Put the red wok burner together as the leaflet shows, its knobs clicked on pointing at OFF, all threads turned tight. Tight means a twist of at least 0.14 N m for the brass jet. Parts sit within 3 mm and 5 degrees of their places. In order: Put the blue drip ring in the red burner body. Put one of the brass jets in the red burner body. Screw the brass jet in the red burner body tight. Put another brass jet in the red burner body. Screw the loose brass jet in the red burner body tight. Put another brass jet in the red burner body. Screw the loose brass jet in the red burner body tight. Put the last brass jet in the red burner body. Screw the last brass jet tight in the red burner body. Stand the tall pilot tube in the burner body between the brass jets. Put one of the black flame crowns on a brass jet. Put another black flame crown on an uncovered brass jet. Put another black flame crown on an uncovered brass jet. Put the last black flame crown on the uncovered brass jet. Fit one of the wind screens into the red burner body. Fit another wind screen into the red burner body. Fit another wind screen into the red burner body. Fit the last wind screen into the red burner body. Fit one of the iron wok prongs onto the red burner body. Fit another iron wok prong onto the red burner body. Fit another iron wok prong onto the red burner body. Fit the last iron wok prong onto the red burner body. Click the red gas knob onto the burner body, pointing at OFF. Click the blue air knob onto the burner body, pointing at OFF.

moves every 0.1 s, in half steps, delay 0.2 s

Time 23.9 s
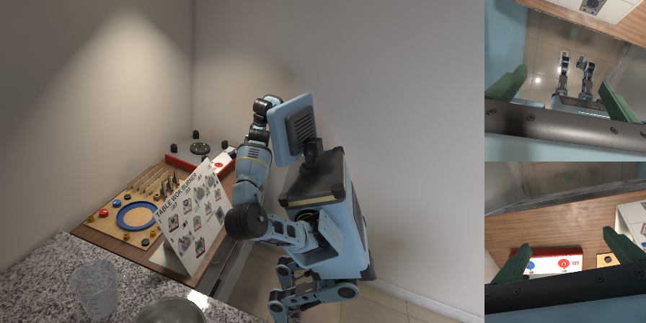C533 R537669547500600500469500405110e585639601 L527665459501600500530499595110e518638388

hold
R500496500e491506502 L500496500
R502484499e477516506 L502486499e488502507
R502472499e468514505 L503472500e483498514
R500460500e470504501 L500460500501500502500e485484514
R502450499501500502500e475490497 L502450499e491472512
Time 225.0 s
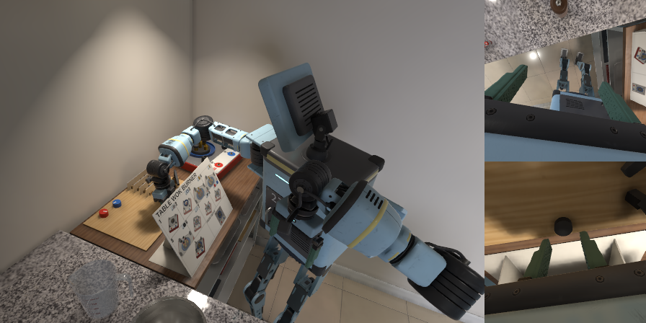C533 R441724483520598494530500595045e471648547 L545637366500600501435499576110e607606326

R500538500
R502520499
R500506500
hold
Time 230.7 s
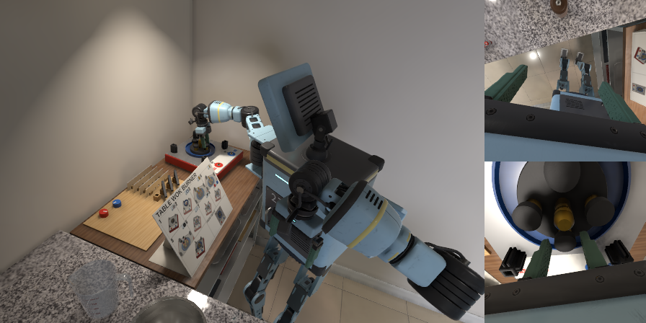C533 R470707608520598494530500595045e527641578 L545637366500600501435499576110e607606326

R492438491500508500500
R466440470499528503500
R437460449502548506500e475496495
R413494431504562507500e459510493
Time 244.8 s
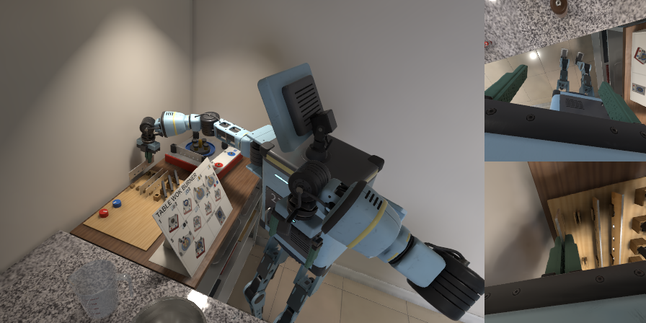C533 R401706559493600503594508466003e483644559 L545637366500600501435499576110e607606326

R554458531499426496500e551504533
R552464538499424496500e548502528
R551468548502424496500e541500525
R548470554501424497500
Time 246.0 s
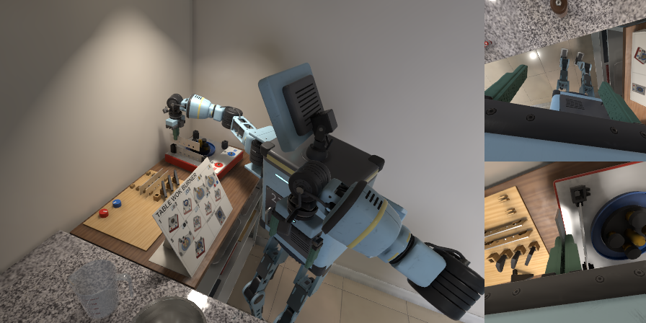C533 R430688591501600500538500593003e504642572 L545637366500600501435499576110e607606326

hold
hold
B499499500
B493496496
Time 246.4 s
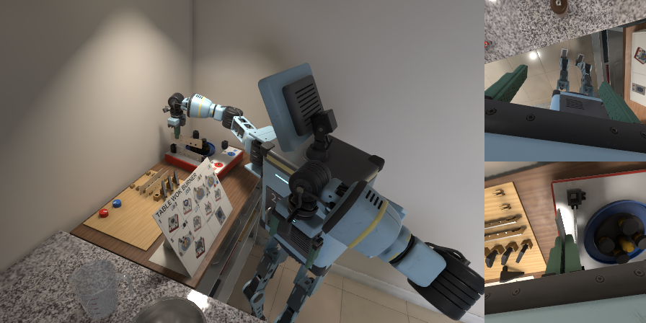C533 R431688591500600500536500593003e504642572 L545637366500600501435499576110e607606326

B481489489
B467481483
R506504513 B457476478
B452473475
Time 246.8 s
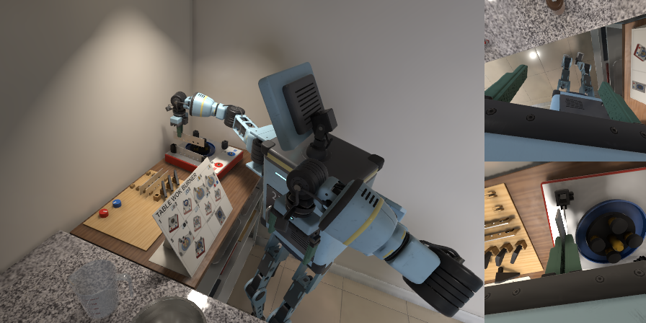C533 R437688602501600501538499592003e510642583 L545638373500600502437499578110e606606333

B452473475
B457476477
B467482482
B479488489
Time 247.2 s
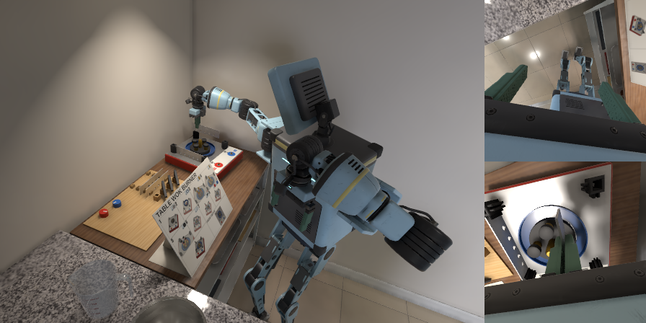C533 R459689636500600499545500589003e529642609 L549637401500600501444499583110e606606354

hold
hold
hold
hold
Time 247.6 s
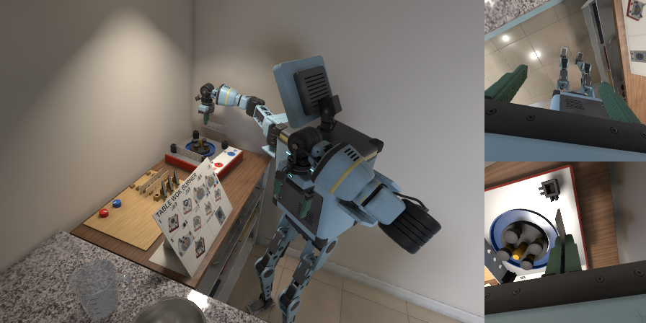C533 R464688644500600499547500588003e535642616 L550637407500600501445499584110e606606359

hold
hold
hold
hold
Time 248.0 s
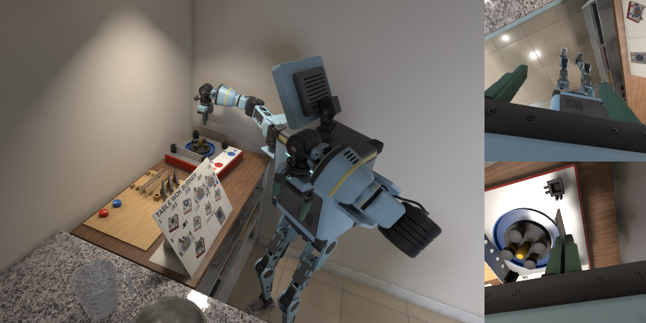C533 R464688644500600500547500588003e534642616 L550637406500600501445499584110e606606359

hold
hold
R495516504
R491530505
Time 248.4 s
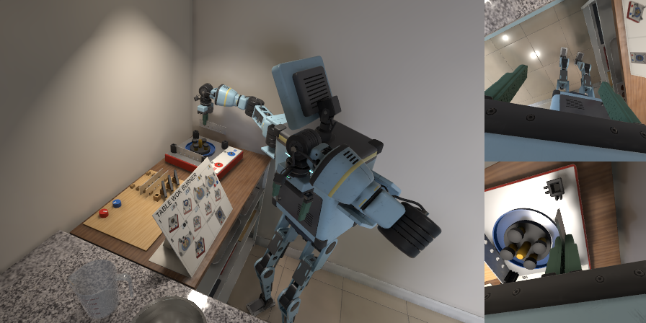C533 R464688644500600500547500588003e534642616 L550637406500600501445499584110e606606359

R488534505
R488530505
R494516502
hold
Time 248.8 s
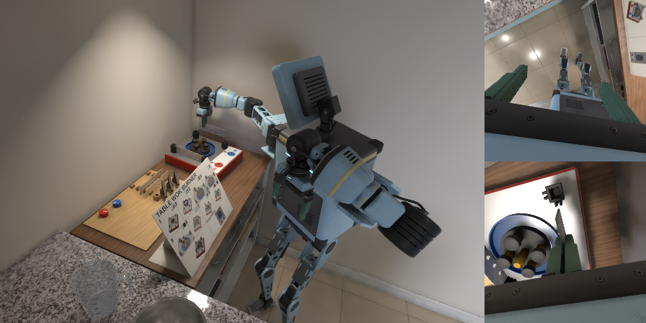C533 R462695645501600500547500588003e532643615 L550637406500600501445499584110e606606359

hold
R500500500
R500502500
R497512500
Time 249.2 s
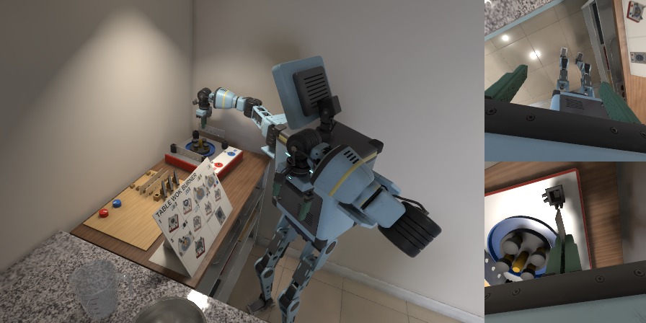C533 R462696645500600500547500588003e532643615 L550637406500600501445499584110e606606359

R496524498
R496524498
R497518500
R500514500
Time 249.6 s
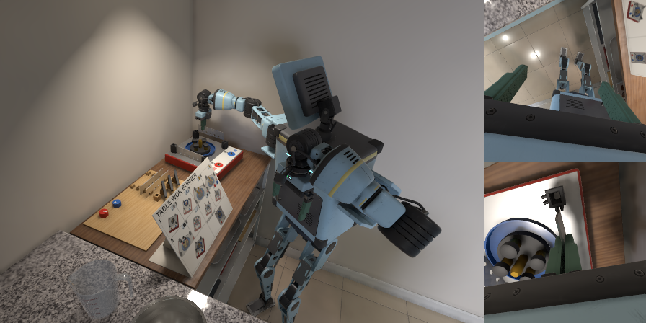C533 R461700645501600500547500588003e531644615 L550637406500600501445499584110e606606359

R500514500
hold
hold
hold
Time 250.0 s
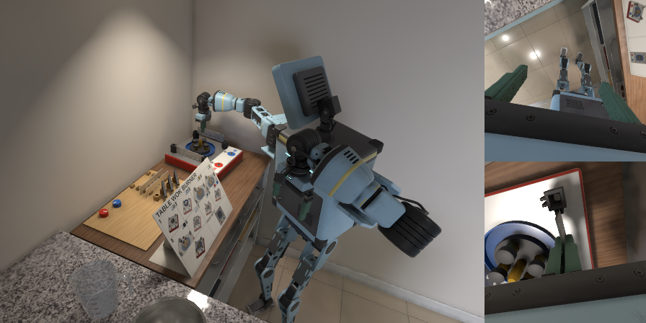C533 R461703645501600500547500588003e531644615 L550637406500600501445499584110e606606359

R502516499
R502532499e500512500
R500538500
R498536501
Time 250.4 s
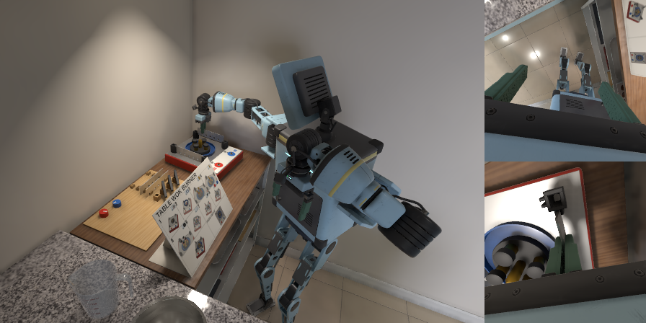C533 R461706645501600500547500588003e531645615 L550637406500600501445499584110e606606359

R500528500
R500518500
R500508500
hold
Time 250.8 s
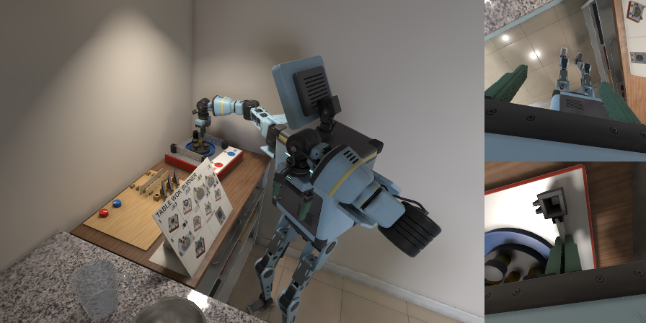C533 R461712645501600499547500588003e530646615 L550637406500600501445499584110e606606359

hold
hold
hold
R500500500
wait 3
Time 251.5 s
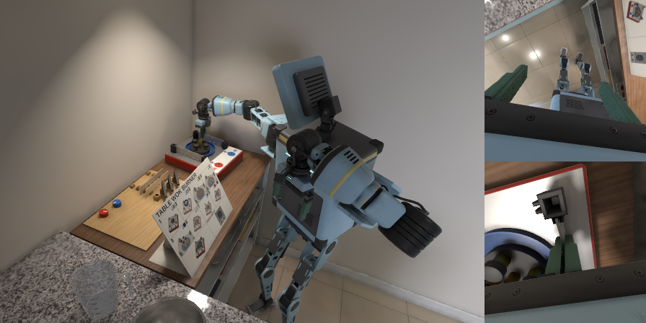C533 R461712645501600499547500588003e530646615 L550637406500600501445499584110e606606359

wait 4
R500500500500500500513
hold
hold
hold
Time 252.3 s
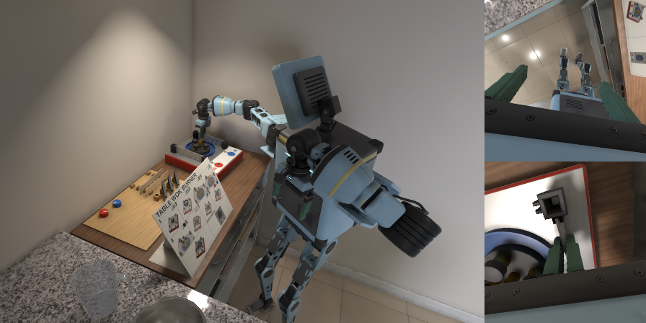C533 R461712645500600500547500588016e530646615 L550637406500600501445499584110e606606359

R500494500
R500476500
R500458500
R503452500
R498454491500502500500
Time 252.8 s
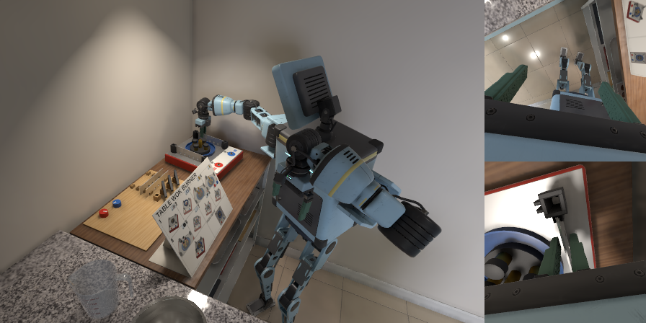C533 R461709645500600499547500588016e531645615 L550637406500600501445499584110e606606359

R481462463500516500500
R462472432500530500500
R449490407500540500500e475502490
R444504395500546500500e464506486
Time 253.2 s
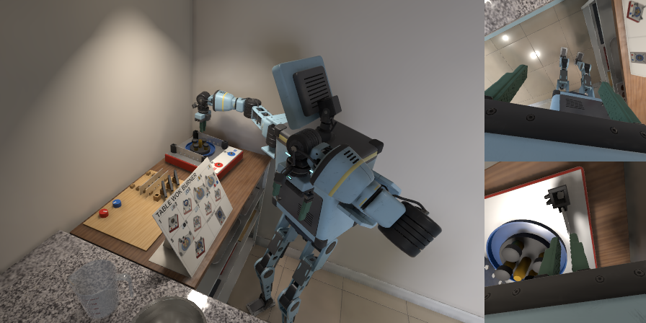C533 R458699640500600500554500584016e530643615 L550637406500600501445499584110e606606359

R443508391499546498500e453502480
R443508391499546498500e447498475
R441510389500548500500e444502472
R441508389500548503500
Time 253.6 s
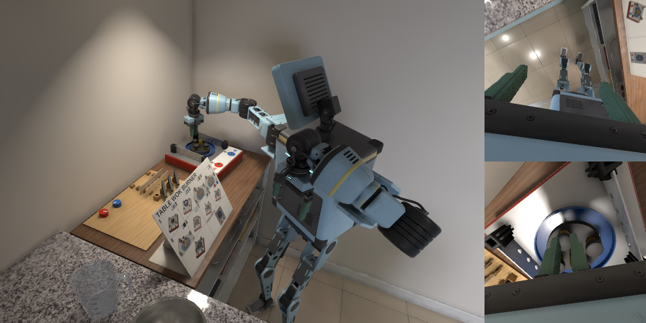C533 R446700617501600500579500562016e520644610 L550637406500600501445499584110e606606359

R441508389498548501500
R443512391499548498500
R443510391500548500500
R443508391500548500500
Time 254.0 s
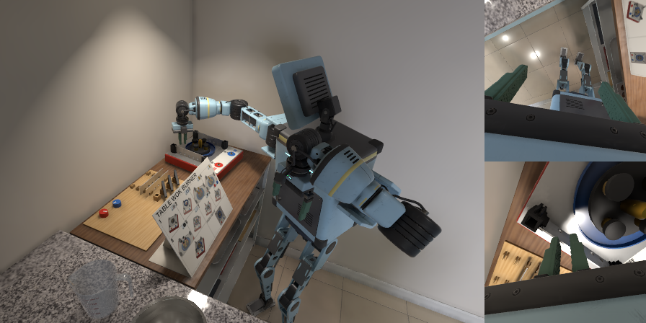C533 R433702593500600500596500530016e506644602 L550637406500600501445499584110e606606359

R443508391500548500500
R443512391500548500500e436500423
R446522398501546502500e438500419
R452532412501542502500
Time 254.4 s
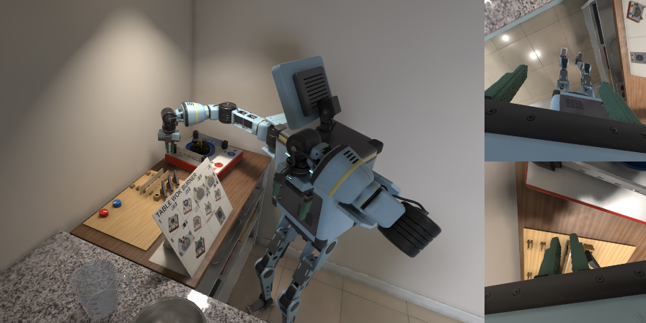C533 R420704569501600500600499494016e491645586 L550637406500600501445499584110e606606359

R470552441500532500500
R485558471498522501500
R493538492
hold
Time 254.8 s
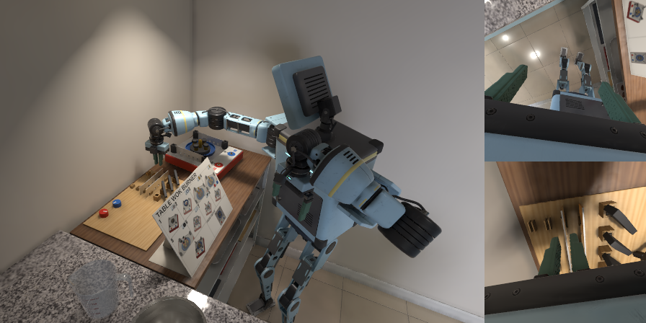C533 R411712552501600501594500466016e483648573 L550637406500600501445499584110e606606359

R500498500500500500500
R502500499
hold
R500504500
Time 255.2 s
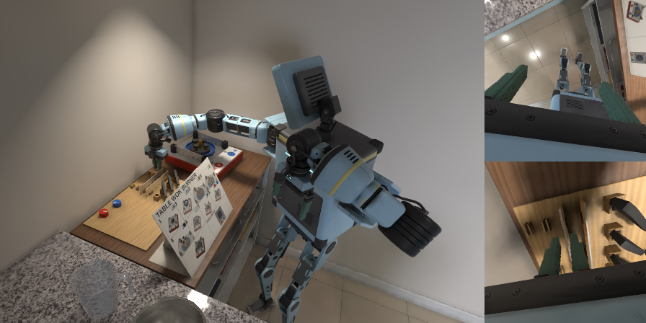C533 R411715552500600500593500463016e483648573 L550637406500600501445499584110e606606359

R501518502498502501500
R502534499
R500538500
R500536500
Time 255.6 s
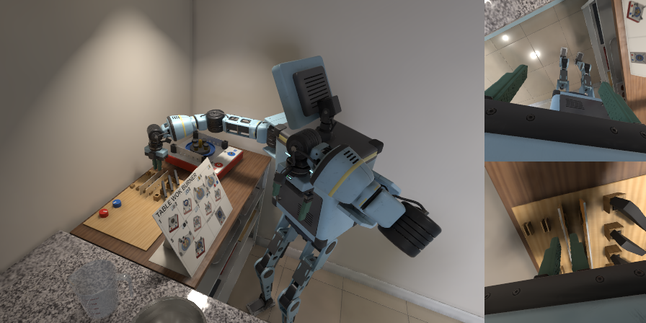C533 R411718552500600500593500463016e483650573 L550637406500600501445499584110e606606359

R501532502
R500524500
R500512500
hold
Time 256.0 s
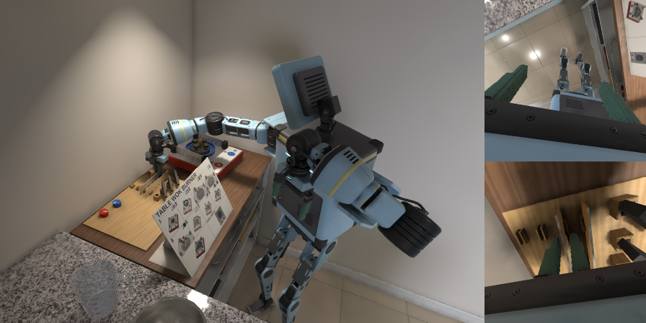C533 R411726552500600500593500463016e483653571 L550637406500600501445499584110e606606359

hold
R500500500500502500484
hold
R500500500500500500500
